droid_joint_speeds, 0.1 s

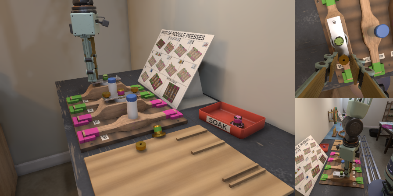R joints -19 33 133 0 14 41, 548 177 100, 0 0 -100, -38 -93 0, 35. Torso joints 146. Camera 398 -697 329, 38 85 -37, 90 -42 -3

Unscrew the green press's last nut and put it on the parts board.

[0.00, 0.00, -0.01, -0.02, 0.01, 1.55, 0.80, 0.000]
